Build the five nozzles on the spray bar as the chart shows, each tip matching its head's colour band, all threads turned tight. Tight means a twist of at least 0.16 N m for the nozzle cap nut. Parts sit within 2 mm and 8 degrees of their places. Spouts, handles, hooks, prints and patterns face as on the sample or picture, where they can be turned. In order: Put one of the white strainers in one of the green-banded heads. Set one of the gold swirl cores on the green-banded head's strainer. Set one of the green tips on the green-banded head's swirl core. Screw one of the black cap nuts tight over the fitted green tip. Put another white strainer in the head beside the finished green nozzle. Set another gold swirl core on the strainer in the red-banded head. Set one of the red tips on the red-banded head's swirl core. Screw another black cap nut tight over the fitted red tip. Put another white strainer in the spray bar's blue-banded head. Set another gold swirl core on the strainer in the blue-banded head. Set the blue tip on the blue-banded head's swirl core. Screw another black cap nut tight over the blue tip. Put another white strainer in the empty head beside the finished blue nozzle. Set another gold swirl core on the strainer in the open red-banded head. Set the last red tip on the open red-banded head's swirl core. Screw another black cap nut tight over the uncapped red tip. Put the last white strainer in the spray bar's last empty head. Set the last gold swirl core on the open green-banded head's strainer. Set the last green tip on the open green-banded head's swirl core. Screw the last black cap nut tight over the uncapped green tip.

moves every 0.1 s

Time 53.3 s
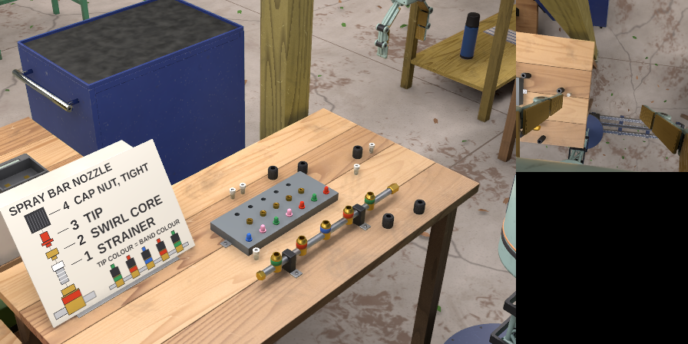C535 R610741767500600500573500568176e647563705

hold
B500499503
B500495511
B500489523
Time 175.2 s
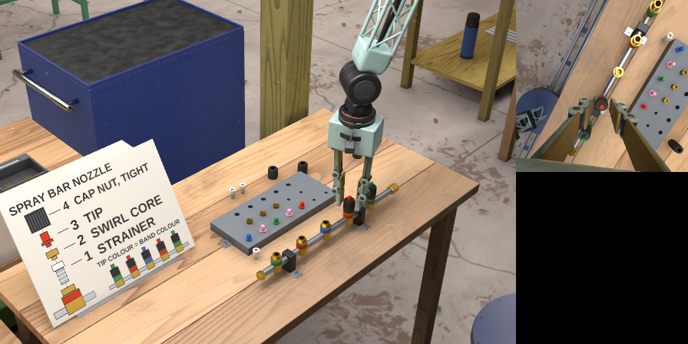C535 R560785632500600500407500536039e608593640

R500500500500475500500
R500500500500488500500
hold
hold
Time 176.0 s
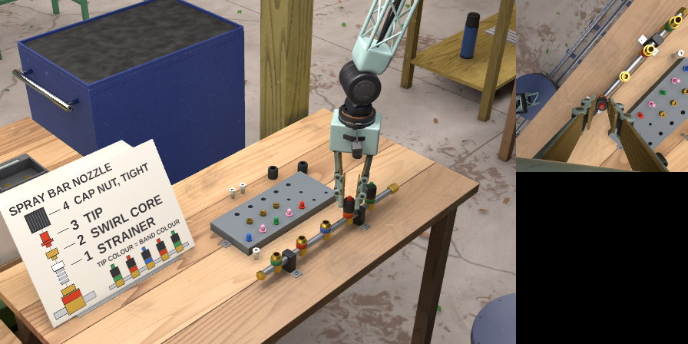C535 R560785632500600500402500520029e608593639

hold
hold
R500500500500508500500
R500500500500523500500
R500500500500534500500
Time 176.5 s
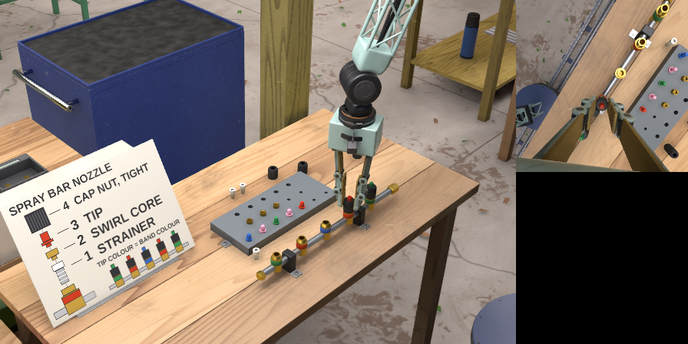C535 R560785632500600500409500542029e608593639

R500500500500539500500
R500500500500541500500
R500500500500541500500
R500500500500541500500
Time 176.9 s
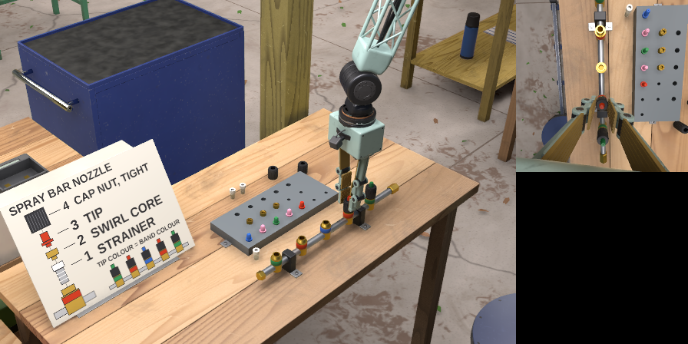C535 R560785632500600500449500586029e608593639

R500500500500541500500
R500500500500541500500
R500500500500541500500
R500500500500541500500
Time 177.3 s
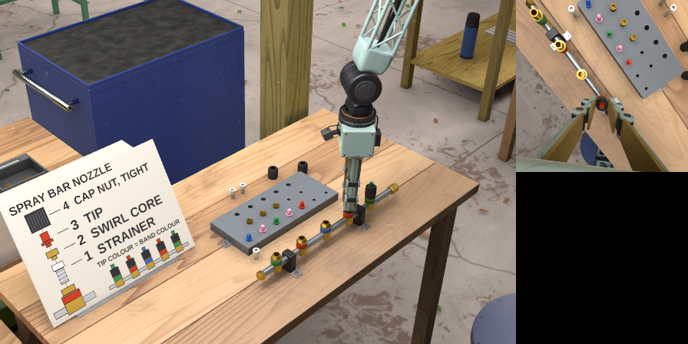C535 R560786632500600500508500600029e608593639

R500500500500541500500
R500500500500541500500
R500500500500541499500
R500500500500541499500
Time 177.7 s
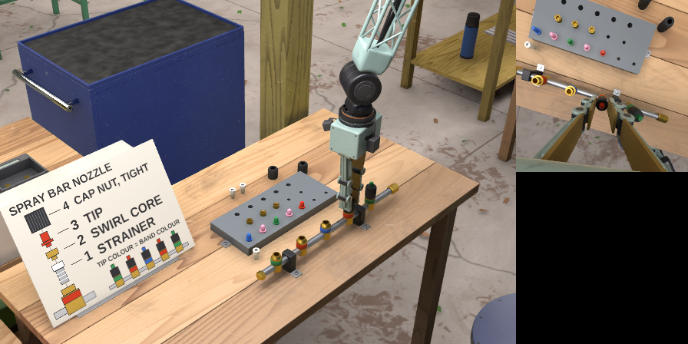C535 R560786632500600500564500577029e608593639

R500500500500541500500
R500500500501541500500
R500500500501541500500
R500500500500541500500
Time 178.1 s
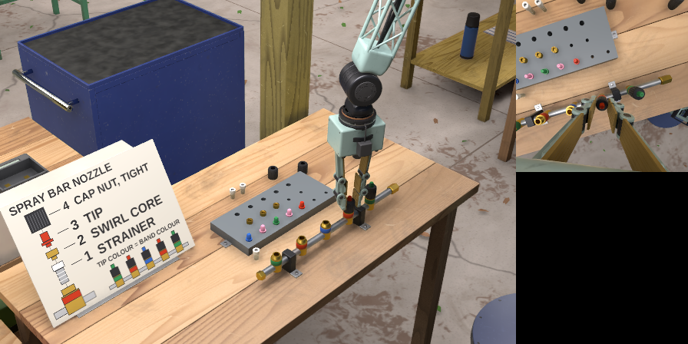C535 R560786632500600501597500525029e608593639

R500500500499541500500
R500500500500541500500
R500500500500541500500
R500500500500541500500
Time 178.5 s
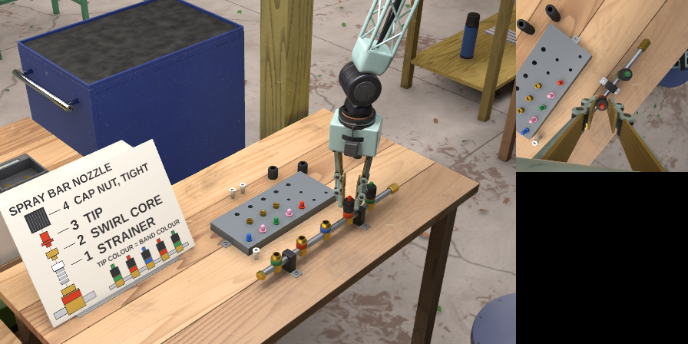C535 R560786632500600500594500465029e607593639

R500500500500541500500
R500500500500539500500
R500500500500535500500
R500500500500526501500
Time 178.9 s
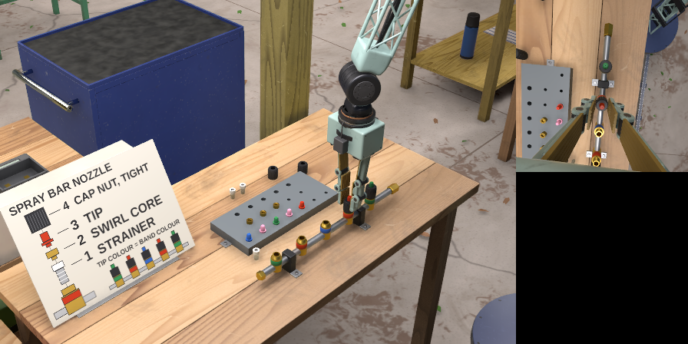C535 R560786632501600500563500422030e607593639

R500500500500513501500
hold
hold
R500500500500501499513
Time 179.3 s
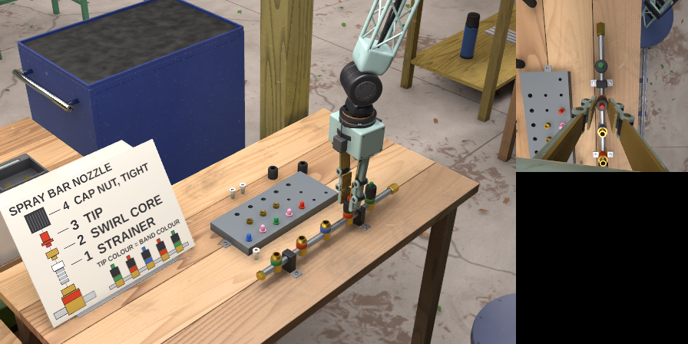C535 R560786632500600500558500418029e608593639

hold
hold
hold
hold
hold
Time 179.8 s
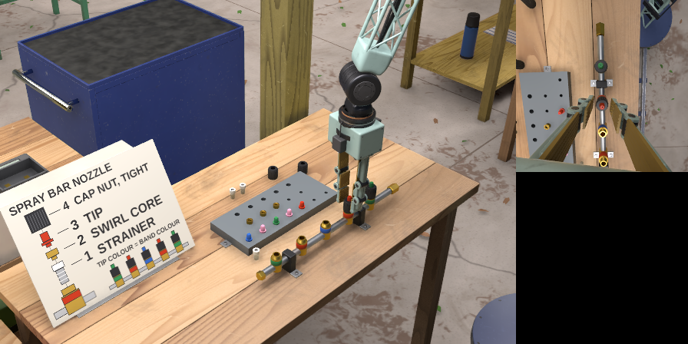C535 R560786632500600500557500418043e607593639

hold
hold
R500491500
R500481500
R499470501500497500500
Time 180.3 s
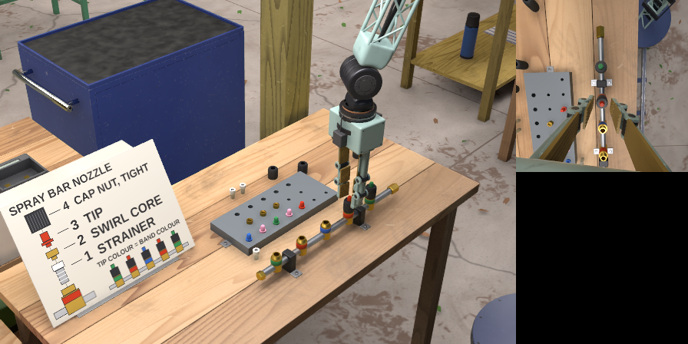C535 R561780632500600500557500418043e610590640

R494466503500495500487
R480474512500492500500
R465487521500490499500
R455500527500490499500
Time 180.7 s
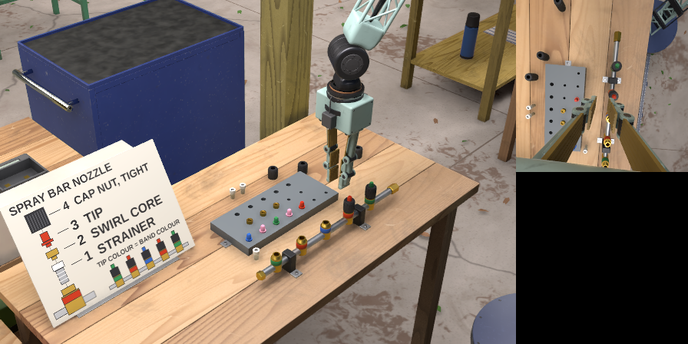C535 R550771638500600500567500426030e614586644

R455505527500490500500
R455508527500489501500
R455511528500489501500
R455513528501490502500
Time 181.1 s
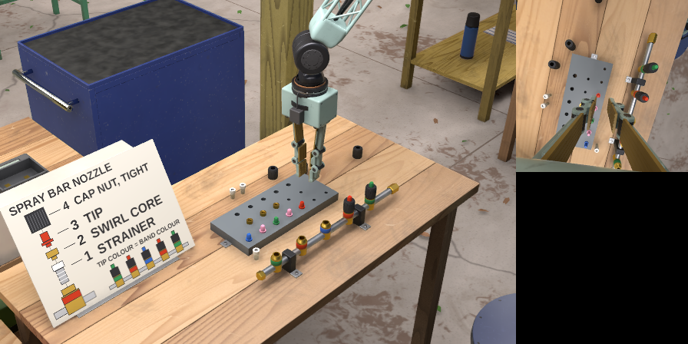C535 R531774649502600499578498437030e604596652

R456513527501490502500
R457515526501489502500
R457516526501489502500
R457517526501490503500
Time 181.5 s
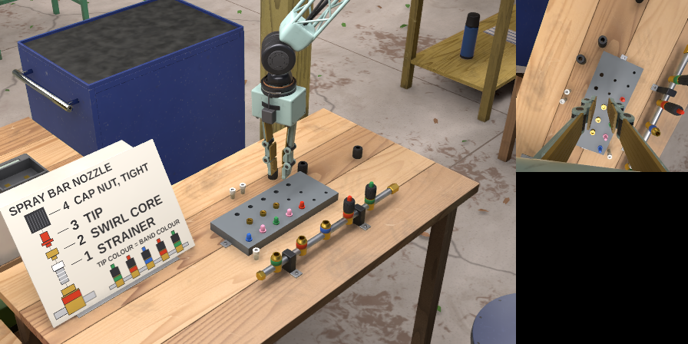C535 R512780660502600500587498450030e594609659

R457519526500490503500
R458521525500490502500
R460523525501490502500
R467522520501490503500
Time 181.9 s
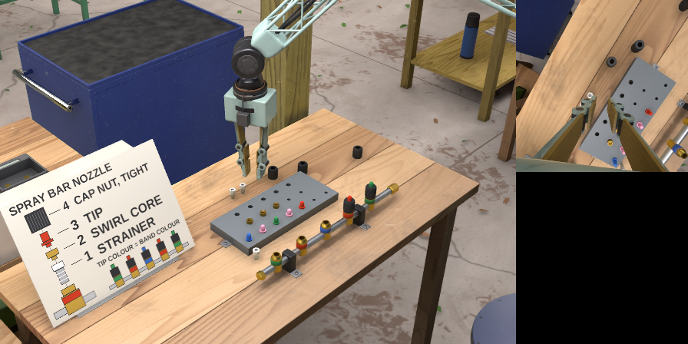C535 R495789670503600499593497464030e584627665

R475520515501491503500
R485517509501493503500
R492514505501496503500
R497508502
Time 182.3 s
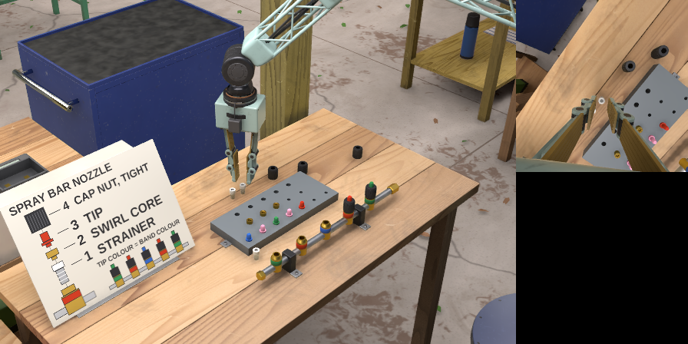C535 R489795674501600500596499472030e580636667

hold
R501501499500500501500
hold
hold
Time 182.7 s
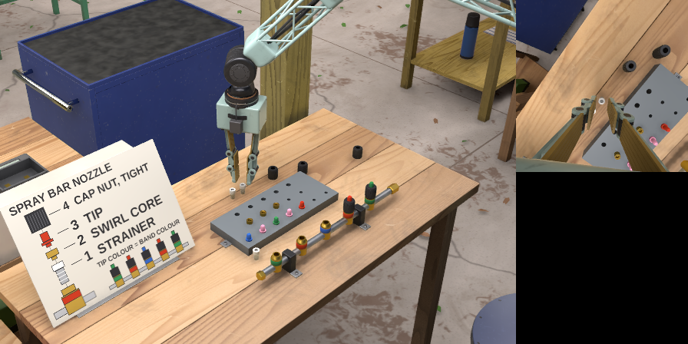C535 R490795673500600500596500472030e580636667

R499505500
R499509500
R500511500
R500509500
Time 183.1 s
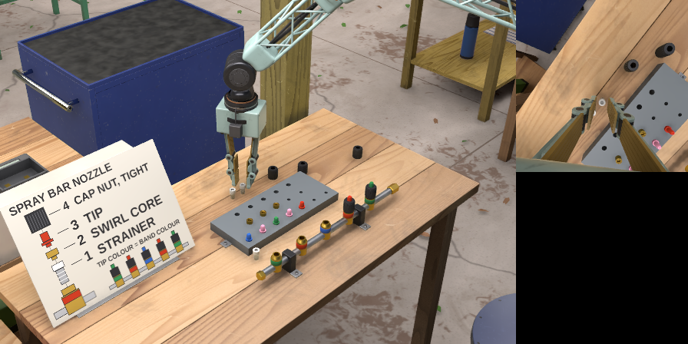C535 R489799673500600500596500472030e579638667

R500506500
R500504500
hold
R500500500500500500484
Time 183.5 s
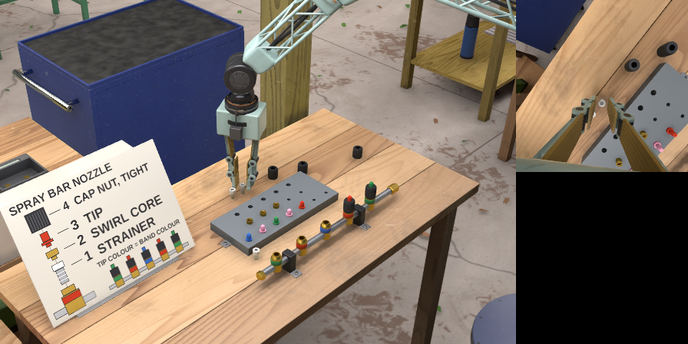C535 R489800673500600500596500472030e579639668

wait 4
R500500500500500500496
hold
hold
R500493500
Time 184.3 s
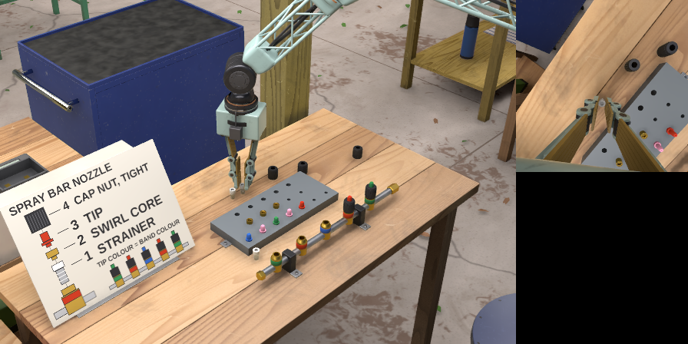C535 R489800673500600500596500472016e579639668

R501486499500499500500
R506476494500495500500
R512472487500491500500
R521470478500487499500
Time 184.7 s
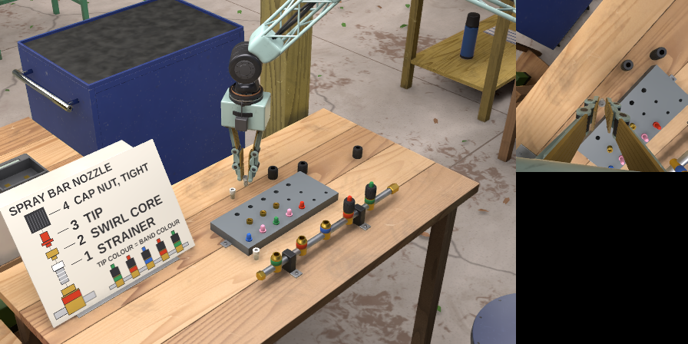C535 R493790670499600500598501482016e583631666

R528472470500483499500
R533477465500482498500
R535480462500482498500
R536484461500482497500
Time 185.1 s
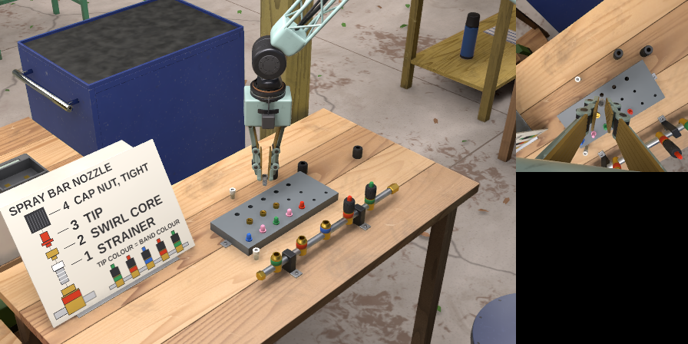C535 R507780655498600501600502508016e591614657

R537486461500482497500
R537489461499482498500
R537491460499482498500
R538494459499482498500
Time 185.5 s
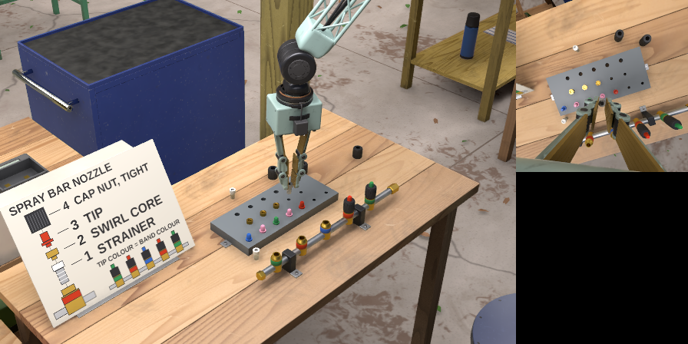C535 R523775638498600500594502534016e600602647

R537496460500482498500
R536498462500482498500
R535500463499482498500
R529505468499483498500
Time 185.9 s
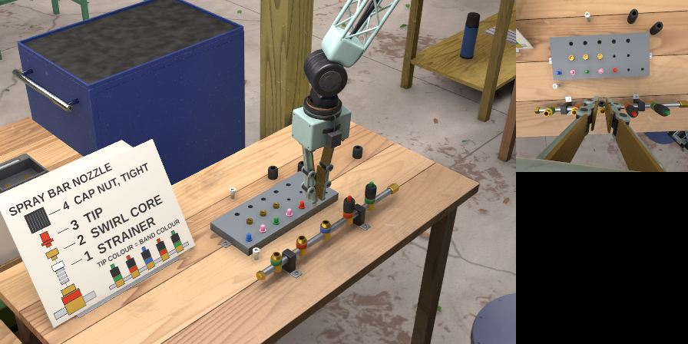C535 R539775623498600501582501558016e607595636

R522508475499485498500
R514509484499489498500
R508510492499493498500
R503506497499496499500
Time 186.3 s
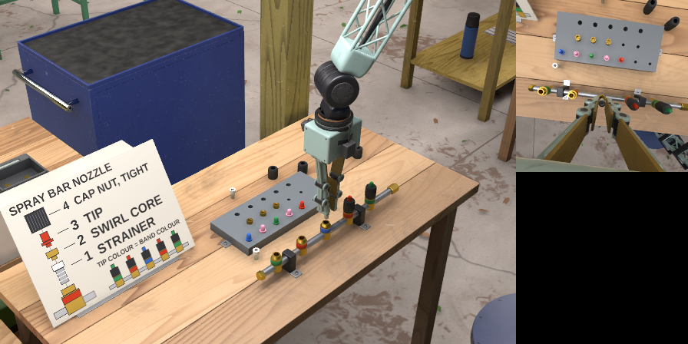C535 R544779617500600500572500569016e608595630

hold
hold
hold
hold
R500502500
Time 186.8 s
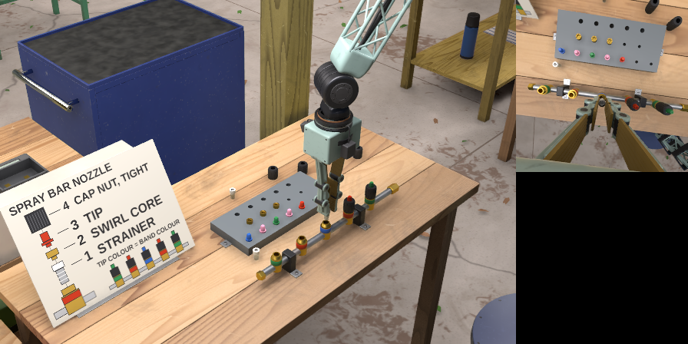C535 R544779617500600500572500570016e607595631

R500505500
R499507500
R500506500
R500507500
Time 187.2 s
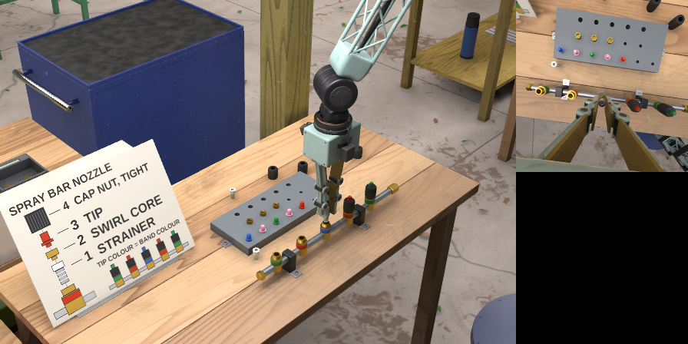C535 R544781617500600500572500570016e606597630

R500509500
R500510500
R500510500
R500508500
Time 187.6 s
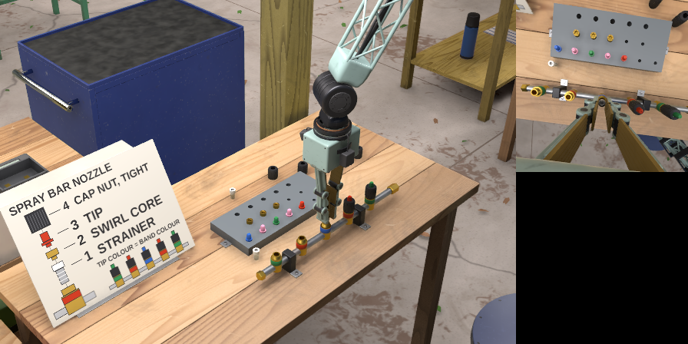C535 R544785617500600500572500570016e604600630

R500507500
hold
hold
hold
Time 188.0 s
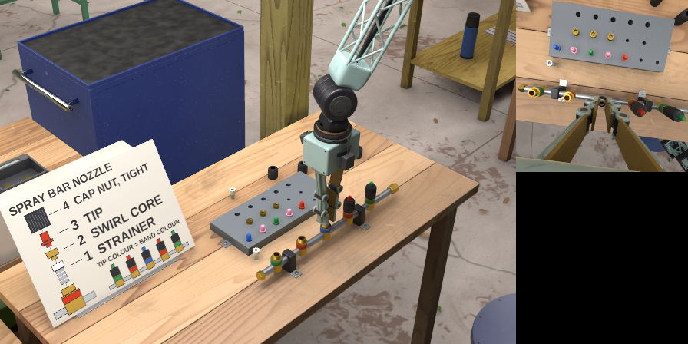C535 R544787617500600500572500570016e603601630

R500501500500500500513
hold
hold
hold
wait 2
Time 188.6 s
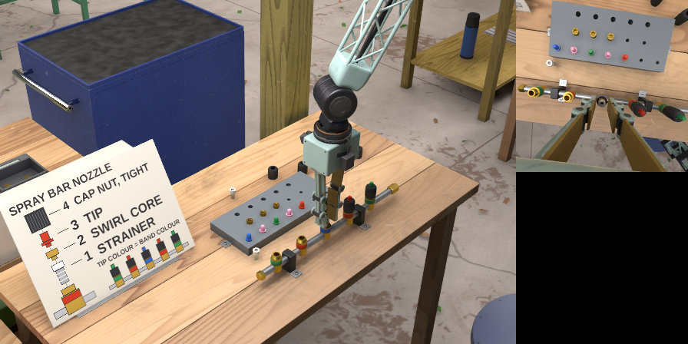C535 R544787617500600500572500570030e603601630

R499492501
R496485504
R486485515
R476492525
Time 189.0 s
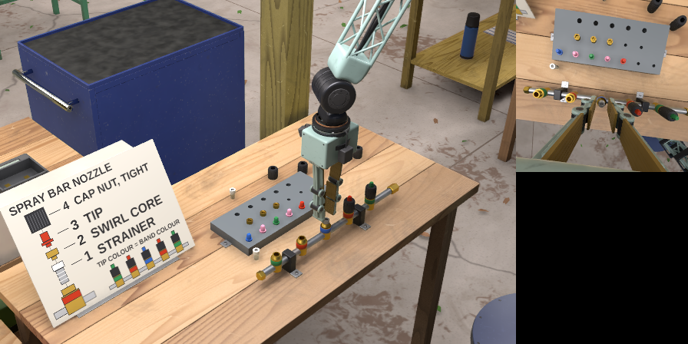C535 R542782619499600500572500570030e604598632

R471499532
R469503533
R469507533
R469510533
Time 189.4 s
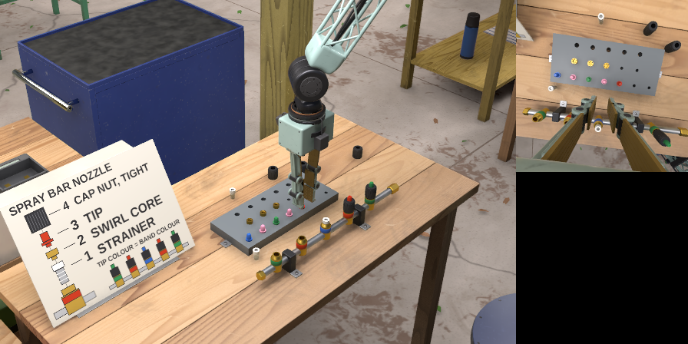C535 R529783633501600499572500570030e598604642

R470512533
R471515531
R475517526
R481517521
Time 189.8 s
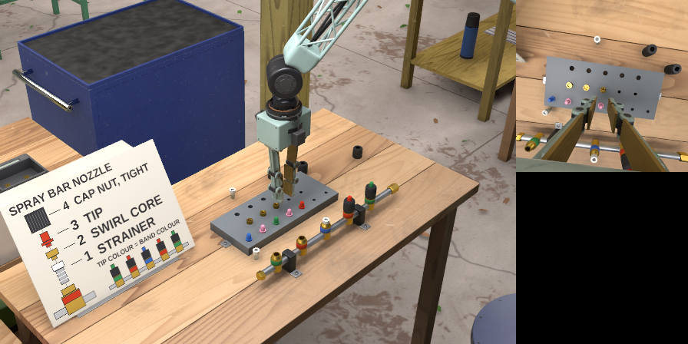C535 R516789646502600499572499570030e591614650

R489516512
R494513506
R499507502
hold
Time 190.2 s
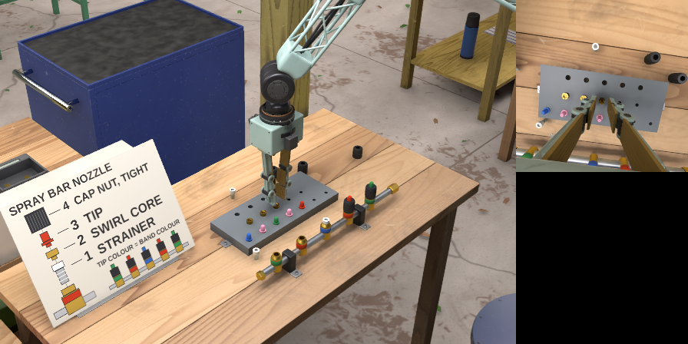C535 R513794649501600500572500570030e588619652

hold
hold
R500505500
R500510500
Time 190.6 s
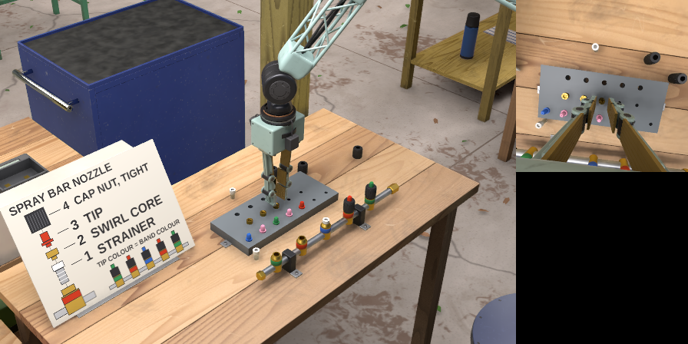C535 R513795649500600500572500570030e588619652

R500511500
R500508500
R500505500
R500505500
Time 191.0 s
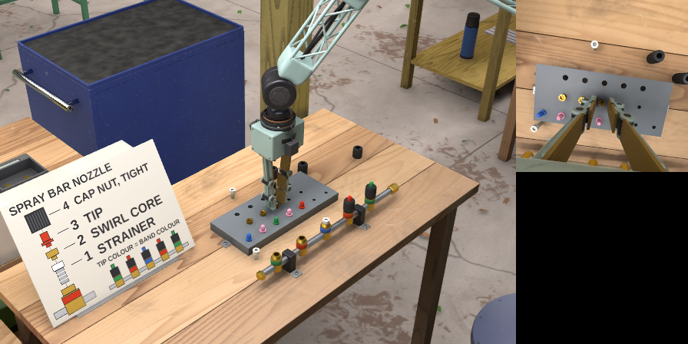C535 R513799649500600500572500570030e587622652

hold
hold
R500500500500500500484
hold
hold
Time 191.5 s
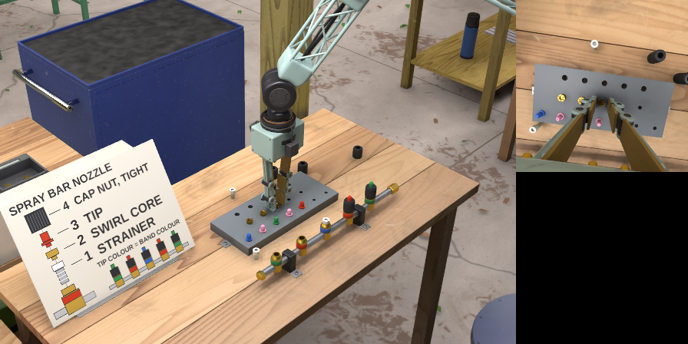C535 R513799649500600500572500570030e587622652

hold
hold
hold
hold
R500500500500500500495
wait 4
R500493500
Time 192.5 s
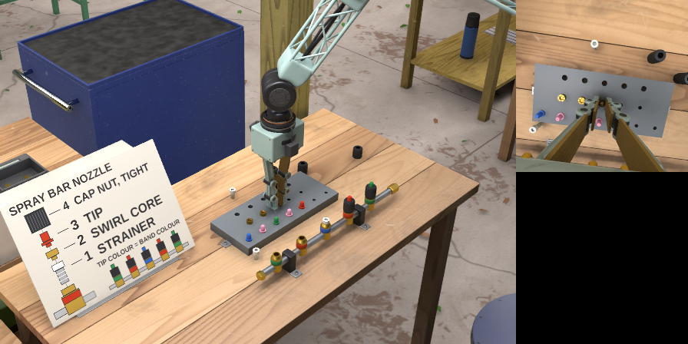C535 R513799649500600500572500570017e587622652

R501485499
R505475495
R509471489
R516470482
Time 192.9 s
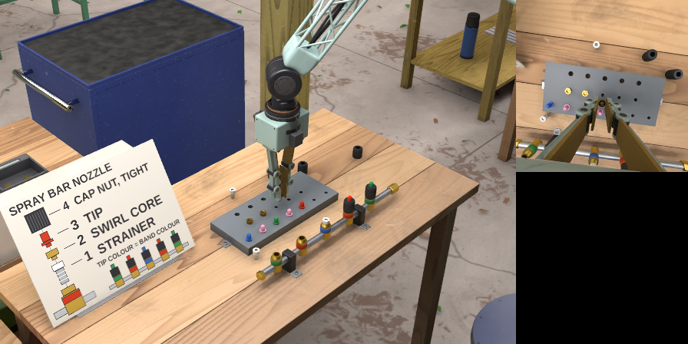C535 R516788646499600500572501570017e591615651

R521473477
R524478474
R526482472
R527486470
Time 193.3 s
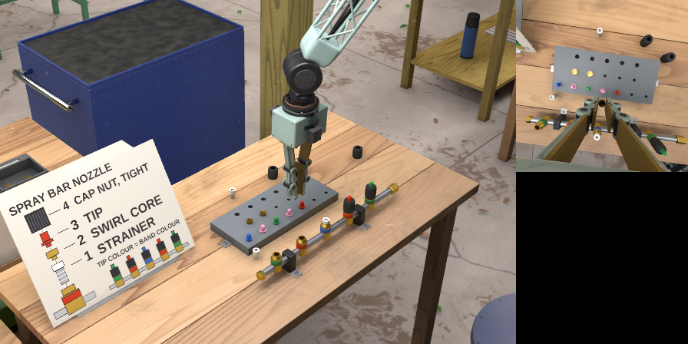C535 R527780635499600500572501570017e599603644

R528489470
R529493469
R528497469
R526501472
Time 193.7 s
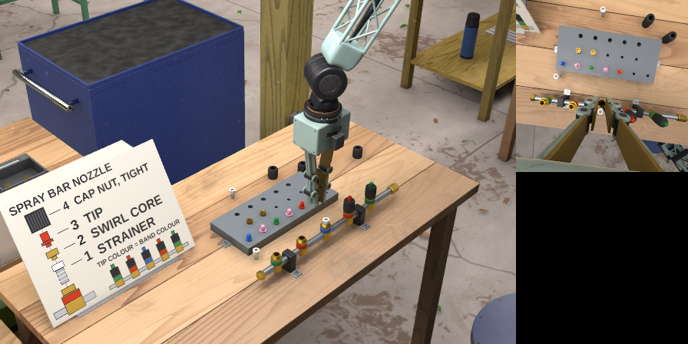C535 R539777622499600501572500570017e606596635

R521506478
R513510486
R506510493
R502506498
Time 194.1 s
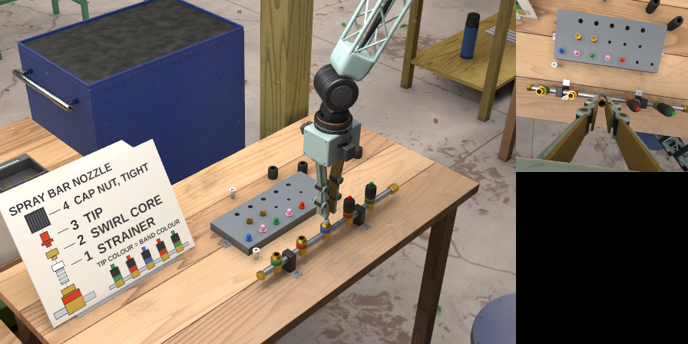C535 R544781617500600500572500570017e607596630

R501502500
hold
hold
R500503500
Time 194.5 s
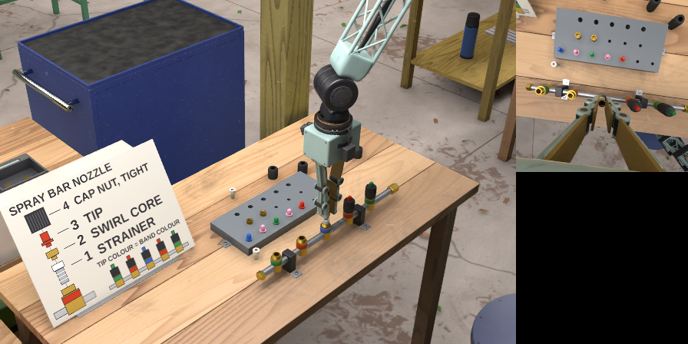C535 R544781617500600500572500570017e606597630

R500506500
R499507500
R500506500
R500505500
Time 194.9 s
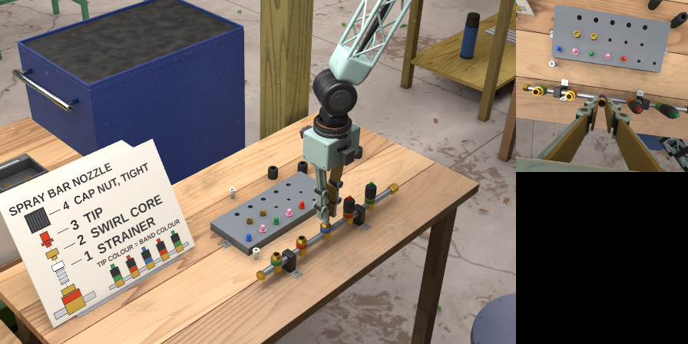C535 R544784617500600500572500570017e605598630

R500505500
hold
hold
R500501500500500500513
hold
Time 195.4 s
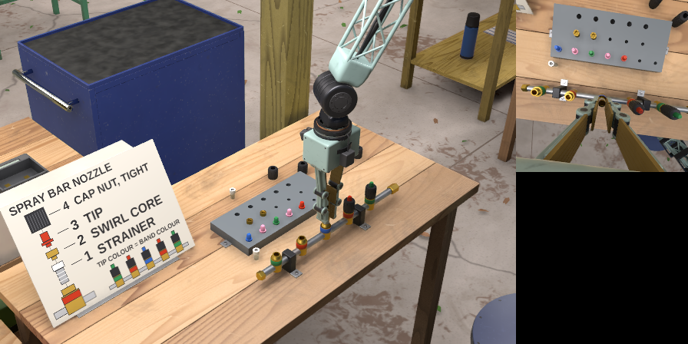C535 R544785617500600500572500570017e604599630

hold
hold
hold
hold
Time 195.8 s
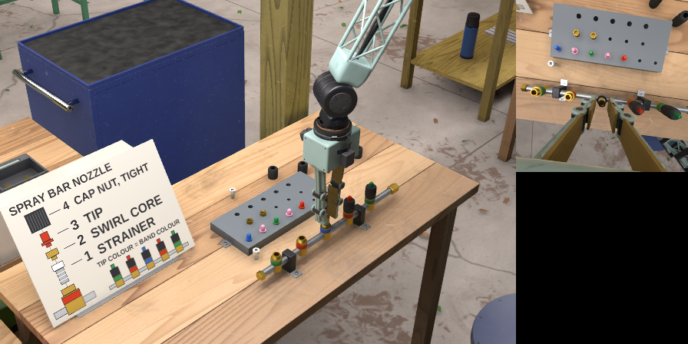C535 R544785617500600500572500570030e604599630

R500491500
R497483500
R484482499
R469490499500500500496
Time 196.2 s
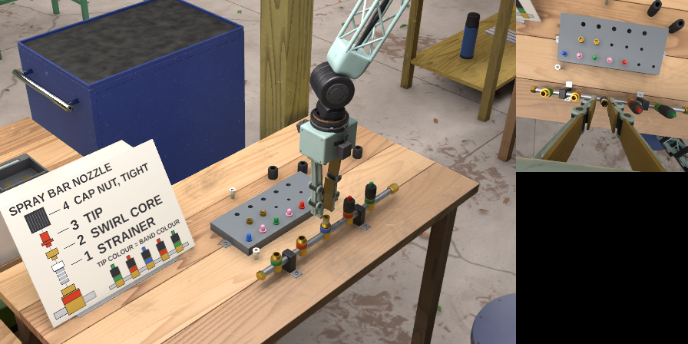C535 R540779616500600500572500570030e606597631

R460498498
R458502498
R458505498
R459508499
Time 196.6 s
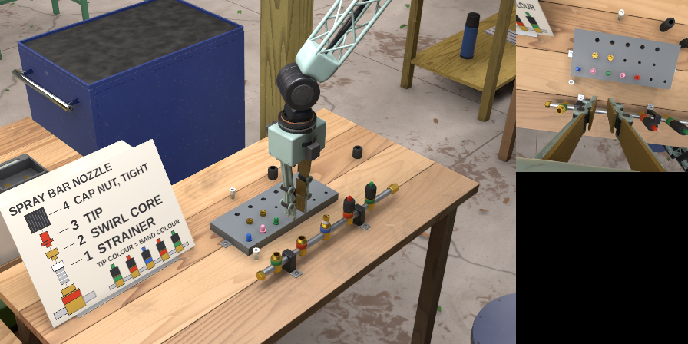C535 R522779615502600500572499570026e599606631

R459509499
R459510499
R460513499
R462515499
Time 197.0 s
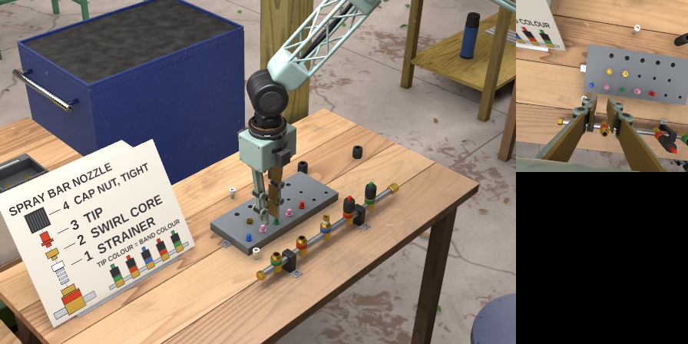C535 R505784614502600500572499570026e591619631

R466517499
R472518499
R483516499
R492514500500500502500
